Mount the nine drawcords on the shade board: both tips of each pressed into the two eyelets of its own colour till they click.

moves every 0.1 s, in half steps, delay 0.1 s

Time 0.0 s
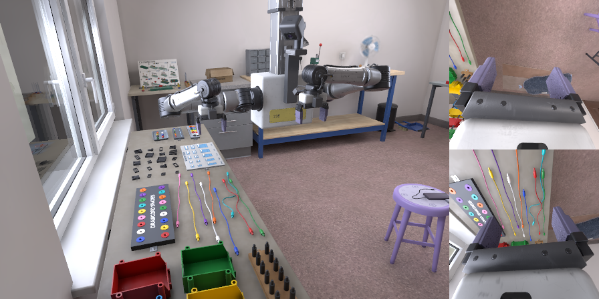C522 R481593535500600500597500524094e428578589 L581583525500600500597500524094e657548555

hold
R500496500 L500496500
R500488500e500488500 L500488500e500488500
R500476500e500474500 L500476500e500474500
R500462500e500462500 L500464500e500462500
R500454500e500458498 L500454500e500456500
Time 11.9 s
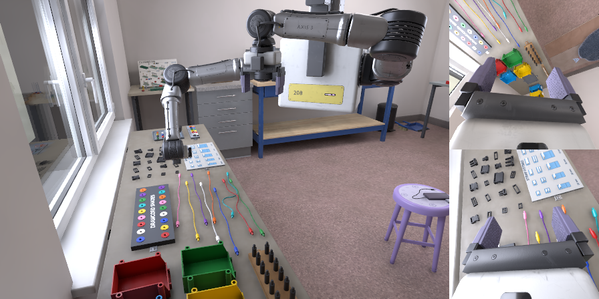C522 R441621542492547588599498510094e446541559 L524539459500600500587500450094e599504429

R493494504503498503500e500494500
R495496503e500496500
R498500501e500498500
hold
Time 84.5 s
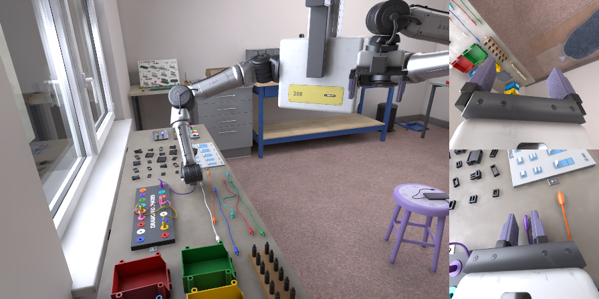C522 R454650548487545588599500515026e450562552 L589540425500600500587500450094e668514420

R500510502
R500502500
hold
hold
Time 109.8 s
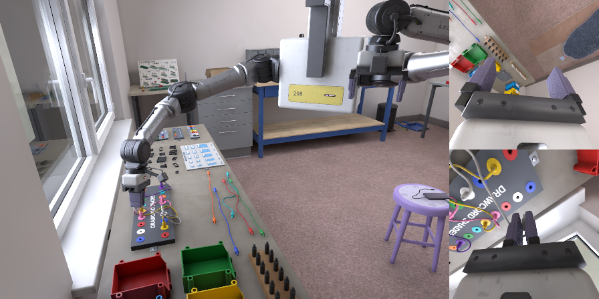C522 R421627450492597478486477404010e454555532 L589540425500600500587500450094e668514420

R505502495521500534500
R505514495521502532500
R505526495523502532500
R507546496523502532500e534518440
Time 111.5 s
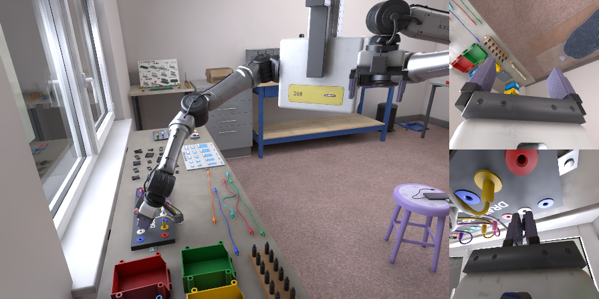C522 R423646449455589505488500401010e467564513 L589540425500600500587500450094e668514420

R502518500
R501516502
R503516503
R507518504
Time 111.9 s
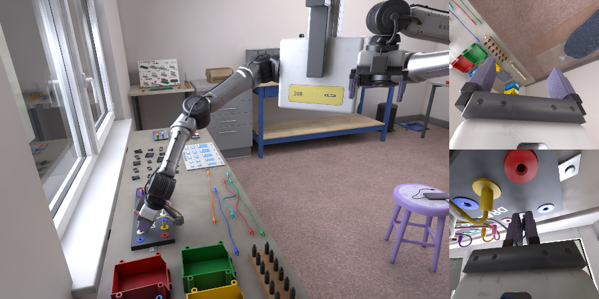C522 R423649448454589505488500401010e469566512 L589540425500600500587500450094e668514420

R507522504
R509526504
hold
R509520506
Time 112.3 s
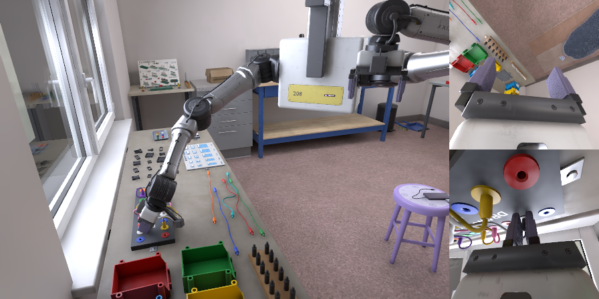C522 R423650448454588505488500401010e470567511 L589540425500600500587500450094e668514420

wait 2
R511524507
R511526507
R505516503
R501504502500500498516
R500502502
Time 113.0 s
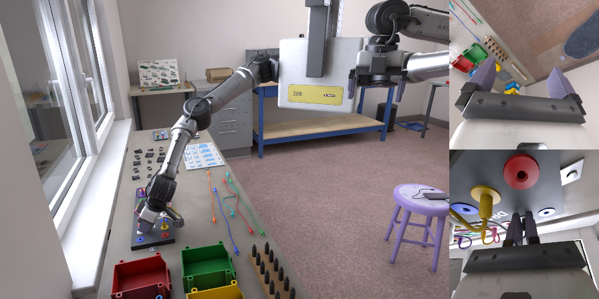C522 R423650448454589505488500401010e470567511 L589540425500600500587500450094e668514420

hold
hold
hold
hold
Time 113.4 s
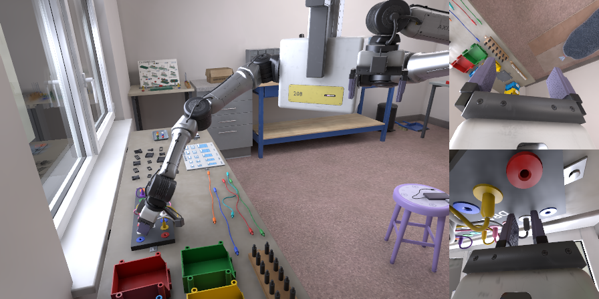C522 R423650449455589506488500401026e470567511 L589540425500600500587500450094e668514420

R503496497
R513476497
R526450496e467450517
R534426495e460434524
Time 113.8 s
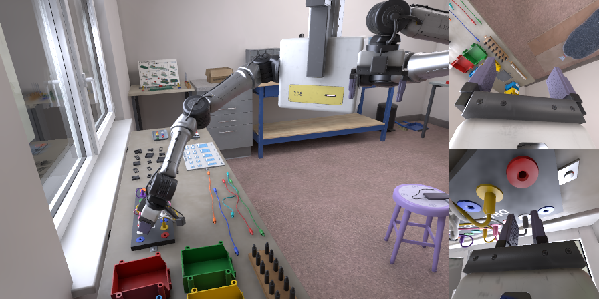C522 R425647448454589505488500401026e469566512 L589540425500600500587500450094e668514420

R538422496499500498500e462436524
R529444500491498488500
R515472506481498477500
R510490510474498469500
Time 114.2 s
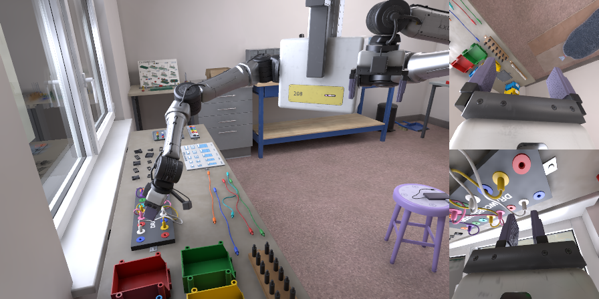C522 R431634448459591501489496401026e461554518 L589540425500600500587500450094e668514420

R514496511474500469500
R521500515475500467500
R528502519477502466500
R531500524477502466500e477502563
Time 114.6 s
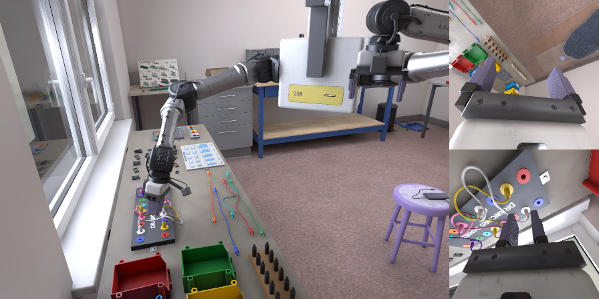C522 R434633450480597483487481403026e455554530 L589539425500600500587500450094e668514420

R537502527479504466500e480502559
R541500528479506464500
R543500528481508465500
R542500530483510465500
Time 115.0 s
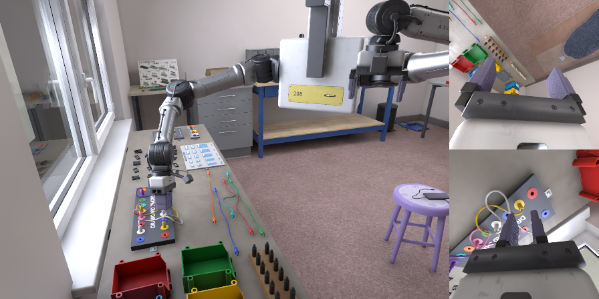C522 R442633456503595469477471407026e450555542 L589540425500600500587500450094e668514420

R542502530483512465500
R542502530484512463500
R542502530486514464500
R542500530487516466500
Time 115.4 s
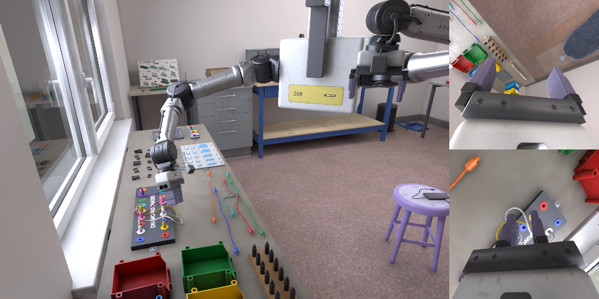C522 R451633462522588457462468413026e449558554 L589540425500600500587500450094e668514420

R542500530487518466500
R542500530489522467500
R542500530489524469500
R544500531488524471500
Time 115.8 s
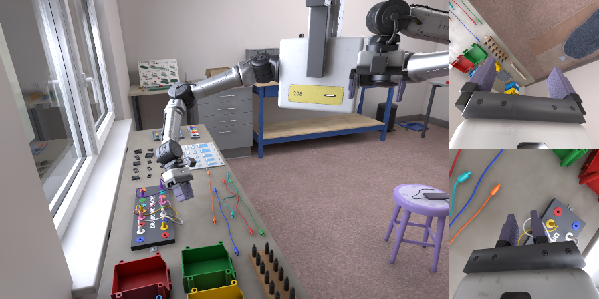C522 R459633468535577446443472423026e449561564 L589540425500600500587500450094e668514420

R544502531490526471500
R542500530492528472500
R542500530492528473500
R541500528489530475500
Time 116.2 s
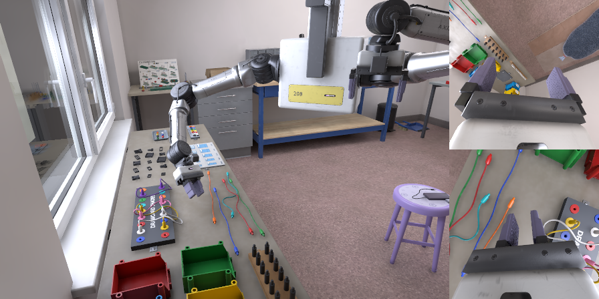C522 R468633474538566435425481437026e450562574 L589540425500600500587500450094e668514420

R539500527491532477500
R535500525490532479500
R530502521490534481500
R525512516490536481500
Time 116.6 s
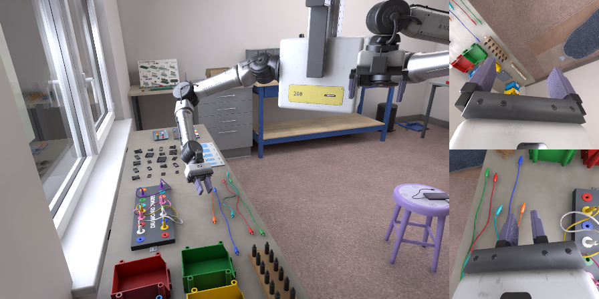C522 R476633479531555422410490457026e451563582 L589540425500600500587500450094e668514420

R520522513491536484500
R515540507491536486500
R509550504490534490500e536570521
R505540503494522492500
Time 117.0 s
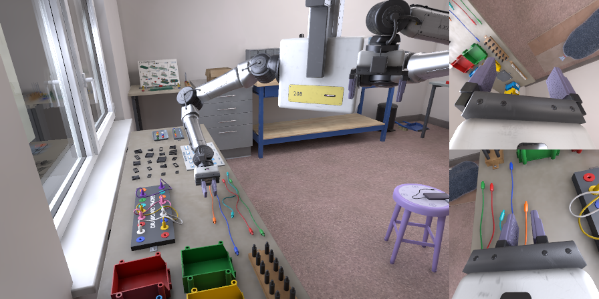C522 R479639482515547413402498482026e454569587 L589540425500600500587500450094e668514420

hold
hold
hold
R507510461
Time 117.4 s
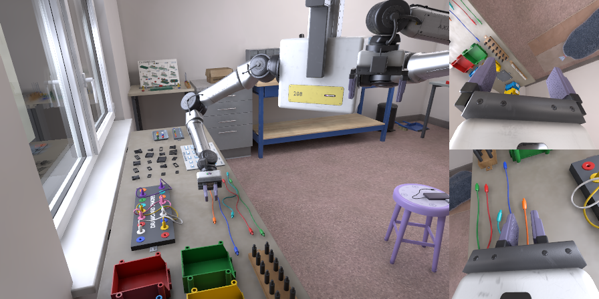C522 R479643482510545411401500488026e458576589 L589540425500600500587500450094e668514420

R516522424
R514528411
R507534432
R504538466
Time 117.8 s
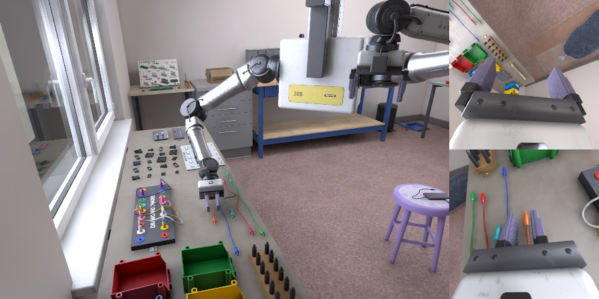C522 R481647468511545411401500488026e459581578 L589539424500600500587500450094e668514420

R503534488502502500474
R500522498
R499510498
hold
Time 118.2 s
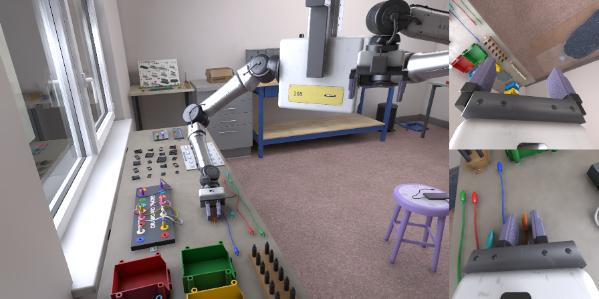C522 R482653465510546412401500489026e462587573 L589540425500600500587500450094e668514420

hold
hold
hold
hold
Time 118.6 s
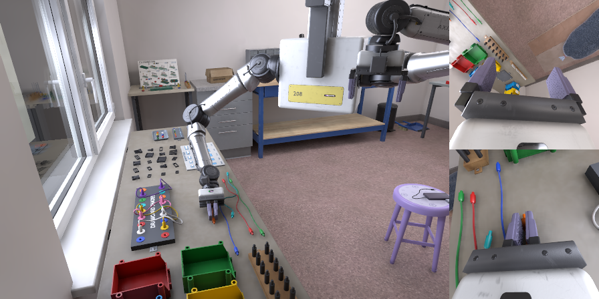C522 R481653465509546411401500489010e462587573 L589540425500600500587500450094e668514420

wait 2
R504472501
R501444502500496500500
R484428509505484505500
R467434517510472509500
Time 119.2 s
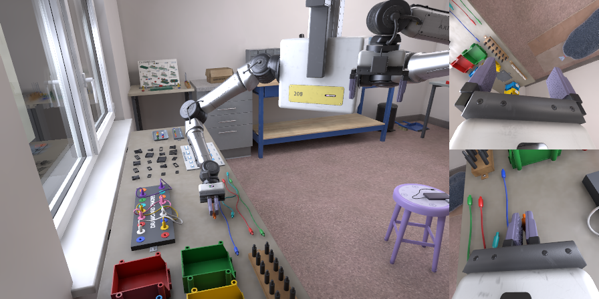C522 R482646466511546412401500487010e459582573 L589540425500600500587500450094e668514420

R450440531514466511500
R439448543513464513500
R426458555515466516500
R421466560514466518500
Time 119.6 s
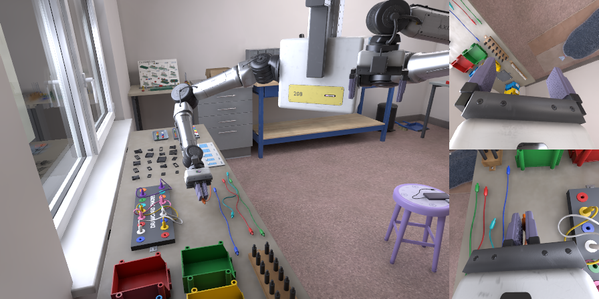C522 R471634472526555421407493464010e450564575 L589540425500600500587500450094e668514420

R416472561516468520500
R419478559515470522500
R419486559515472524500
R421492560515472524500
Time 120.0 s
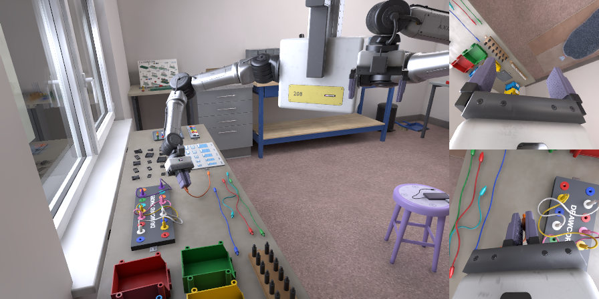C522 R454628485533567434419485444010e448553582 L589540425500600500587500450094e668514420

R419496559516474526500
R421498558516476528500
R423498556518480531500
R430498554519482531500e500478510
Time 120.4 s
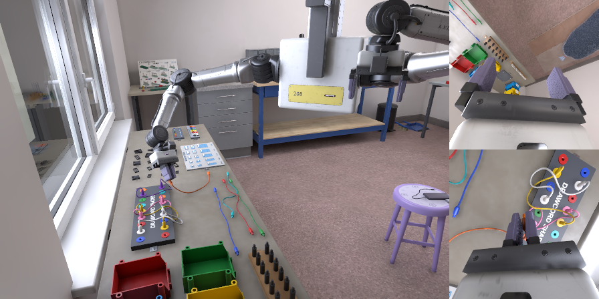C522 R438628497530580448434478428010e448549586 L589540425500600500587500450094e668514420

R445498543519484531500e499478506
R460498530519486531500
R480500516521488532500
R493500504521490532500
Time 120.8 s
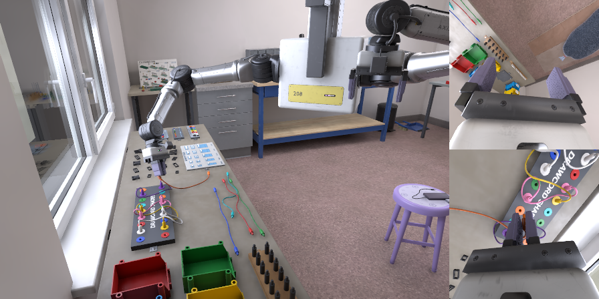C522 R427627505516592463447476418010e448545588 L589540425500600500587500450094e668514420

R502500499523492532500
R505500495523496532500
R505498495525498533500
R505500495526500531500
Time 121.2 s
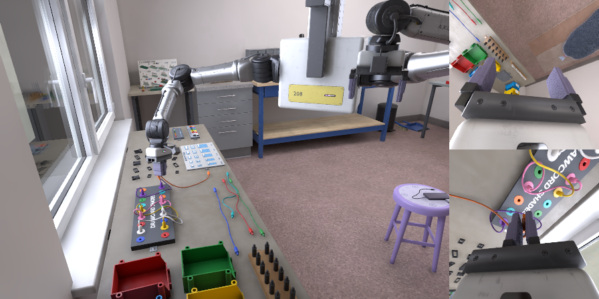C522 R428627505496598479456479412010e448544586 L589540425500600500587500450094e668514420

R504500493528500531500
R503504495528502529500
R505514495529504527500
R505526495529506527500
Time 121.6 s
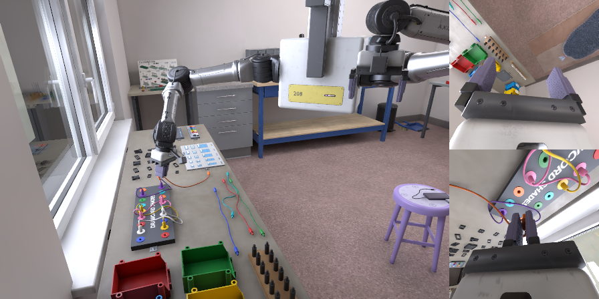C522 R429628504475597498459488410010e446545578 L589540425500600500587500450094e668514420

R505544495531508526500e499522424
R503558495530508523500e503528415
R501560494519506515500
R502556499
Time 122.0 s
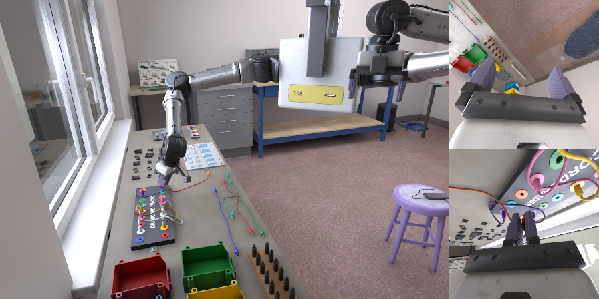C522 R429637503459589519456499410010e446549564 L589540425500600500587500450094e668514420

R500546502
R500534502
R500518500
hold
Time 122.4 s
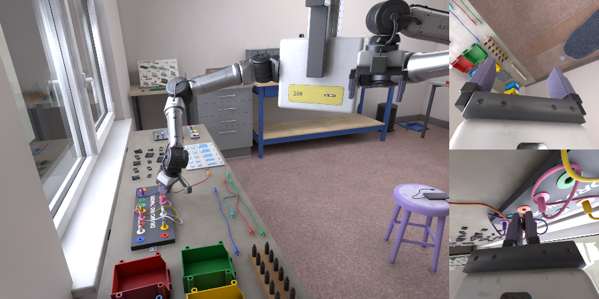C522 R430646503459589521455500411010e448555558 L589540425500600500587500450094e668514420

hold
hold
R500508500
R500514500
R500516500
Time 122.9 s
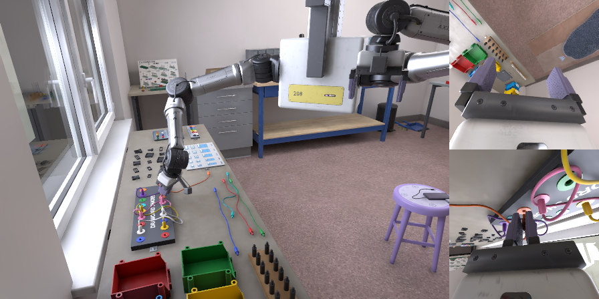C522 R430646503459589521455500411010e448555558 L589540425500600500587500450094e668514420

R502514500
R503516503
R507520506
R507522506
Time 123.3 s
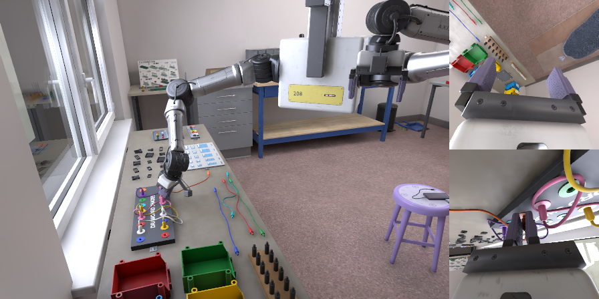C522 R430649503458589521455500411010e448557557 L589540425500600500587500450094e668514420

R507526506
R507524506
hold
hold
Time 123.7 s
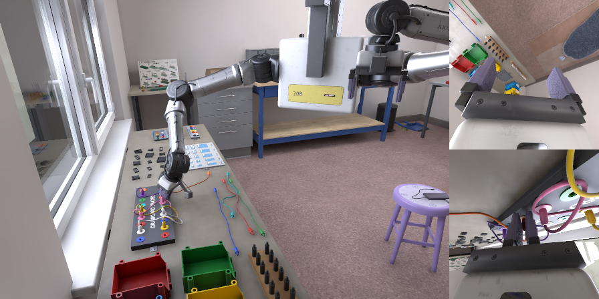C522 R430650503458588521455499411010e448558557 L589540425500600500587500450094e668514420

R509522506
R509524506
R505514505
R500504502501500496517
R500502500
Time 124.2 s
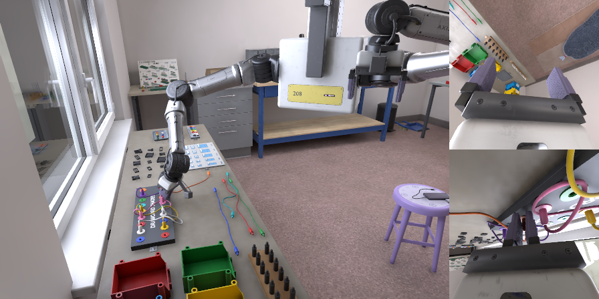C522 R430650503458588521455500411010e448558557 L589540425500600500587500450094e668514420

hold
hold
R497502497498500500500
hold
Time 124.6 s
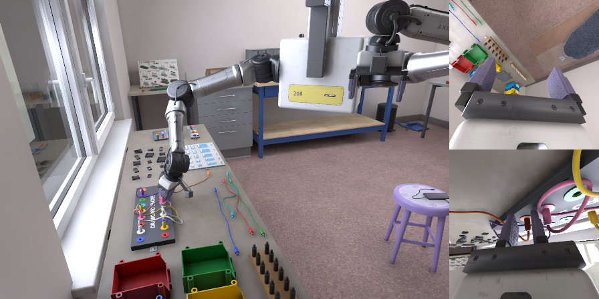C522 R430650504459589522455501411026e448557557 L589540425500600500587500450094e668514420

R497496493
R507476487
R519448480e493472503
R532424479e490460506
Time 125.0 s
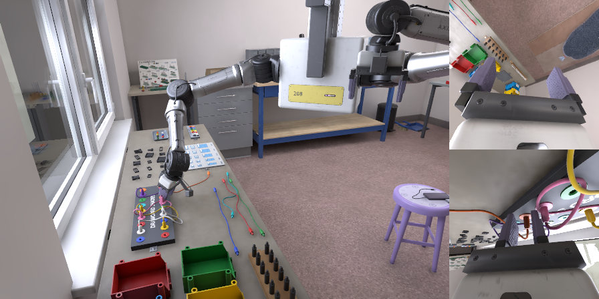C522 R431647502459589521455500411027e448557557 L589540425500600500587500450094e668514420

R535422483500498498500
R527444492506490491500
R513472499515480481500
R507492506518474475500
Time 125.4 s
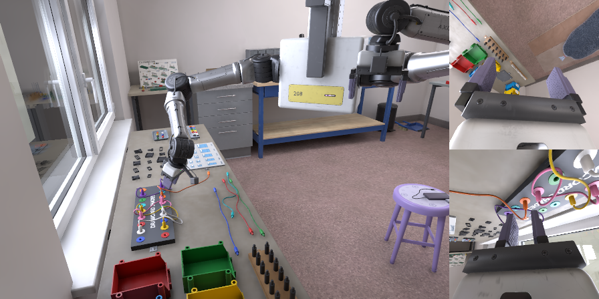C522 R437634500462590521459504409027e447550559 L589540425500600500587500450094e668514420

R508498510518474475500
R512500517516474475500
R516500520518474473500
R519500525518474473500
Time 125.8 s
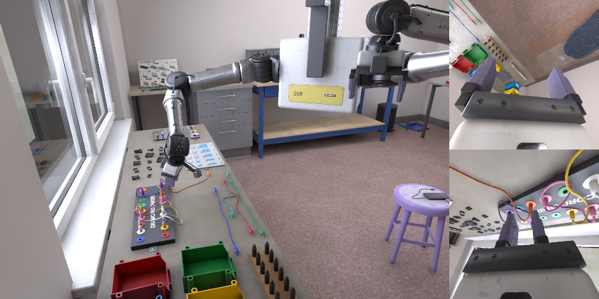C522 R439633502474593526480521404027e446549560 L589540425500600500587500450094e668514420

R522500528518474475500
R525500533516474475500
R527500535516474475500
R529500535518474475500
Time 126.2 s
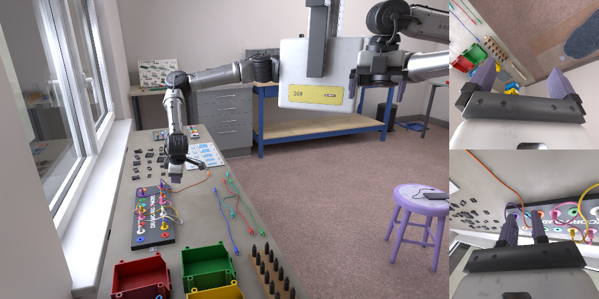C522 R444633508485593534503535406027e446548562 L589540425500600500587500450094e668514420

R529500533518474475500e499494504
R529500535518474473500
R527500535518474473500
R528502537518474475500
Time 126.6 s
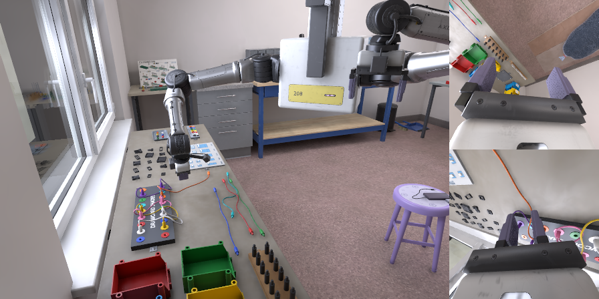C522 R450633515494590543527543414027e446547563 L589540425500600500587500450094e668514420

R531502536516474475500
R531500536516474475500
R529500535518474475500
R527500535518474475500
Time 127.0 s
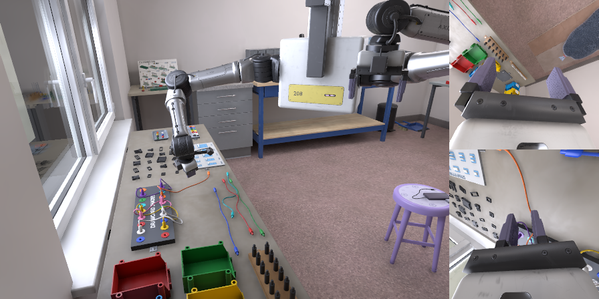C522 R456633523500585553550546427027e446548565 L589540425500600500587500450094e668514420

R529500533518474473500
R529500533518474475500
R529500535518474475500e500500490
R529500535518474475500e500500490
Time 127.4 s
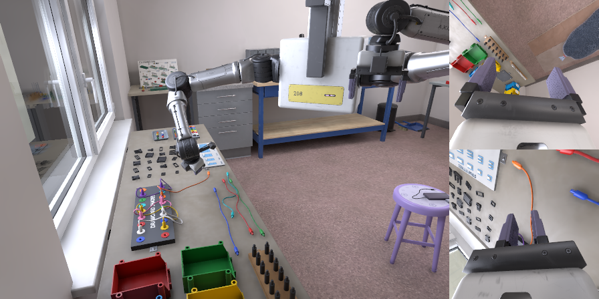C522 R462633530504577564571543444027e446549565 L589540425500600500587500450094e668514420

R527500535518474475500e501506494
R529500535518474475500
R529500535516474473500
R528500531516474473500
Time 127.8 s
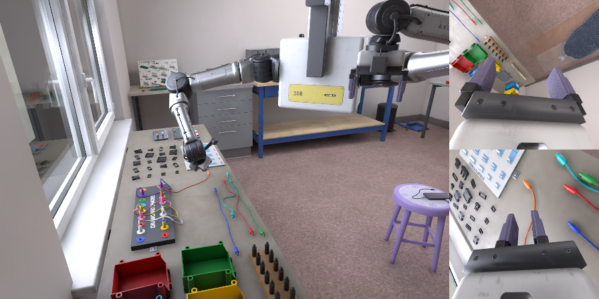C522 R468633537503567574586535464027e446550563 L589540425500600500587500450094e668514420

R524500528518474475500
R521500525518474475500
R517502522518474475500
R514510518518474475500
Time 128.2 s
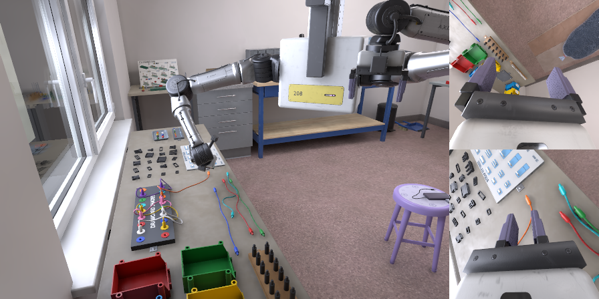C522 R472633543500558582596521485027e447553562 L589540425500600500587500450094e668514420

R511522513518474475500
R508540508516474475500
R505552505516476477500
R503540503510484484500
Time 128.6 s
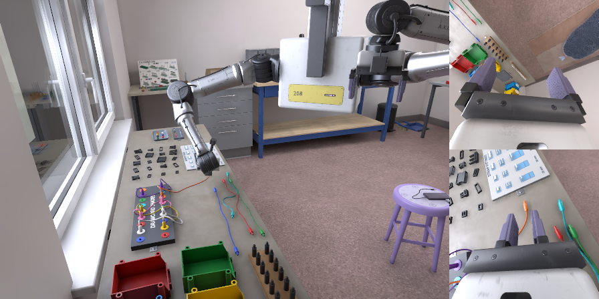C522 R474639545494548588600504505027e449558556 L589540425500600500587500450094e668514420

hold
R498500500
hold
hold
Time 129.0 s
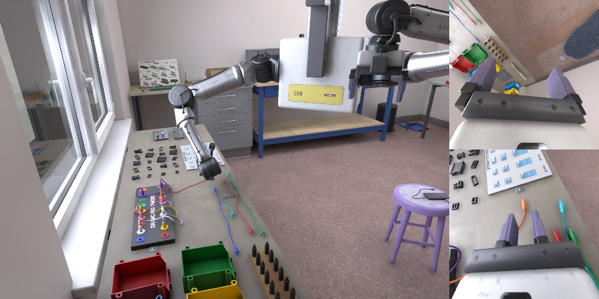C522 R475643546492545589600499509027e450562552 L589540425500600500587500450094e668514420

hold
R493510537e496496518
R487522573
R487530583
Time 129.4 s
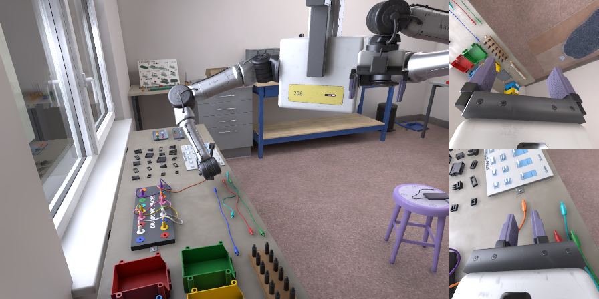C522 R474644550492546589600499509027e450561553 L589539425500600500587500450094e668514420

R493534566
R498536534
R499534514500500500473
R499522504
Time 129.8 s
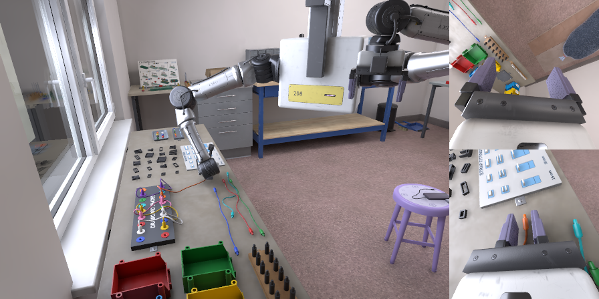C522 R472651561492545589600499509027e450563560 L589540425500600500587500450094e668514420

R500510502
hold
hold
hold
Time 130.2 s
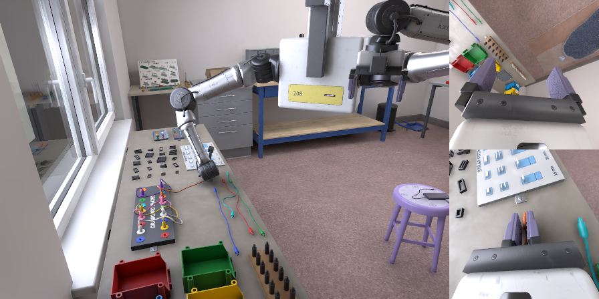C522 R472653562492545589600500509011e450565560 L589540425500600500587500450094e668514420

hold
R502472500
R500442500498502501500
R491428496485506505500
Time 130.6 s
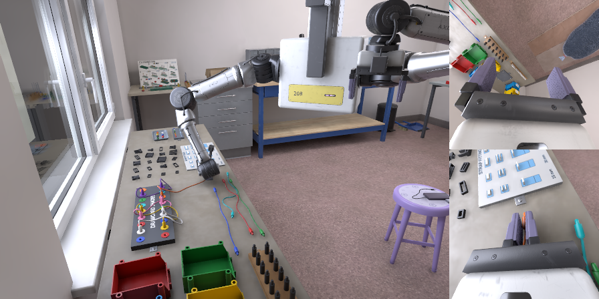C522 R473649562492546589600499509010e450564560 L589540425500600500587500450094e668514420

R481430492473510508500
R471438485467512509500
R462446479465514510500
R448454469463514510500
